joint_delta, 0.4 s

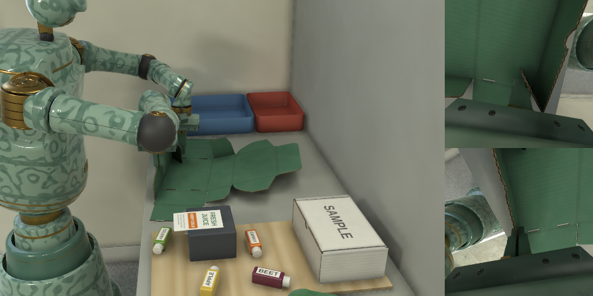R joints 92 21 -98 117 107 -100 49, 381 -35 53, 1 2 -100, 98 -18 1, 2. L joints 80 37 -82 110 107 -103 3, 452 122 43, -3 -10 -99, -98 19 1, 0. Torso joints 248. Base. Camera 438 -1324 714, 9 90 -42, 99 -11 -1

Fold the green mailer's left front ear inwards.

R503493496491510495498498 L501487486534490501549500 B500500500
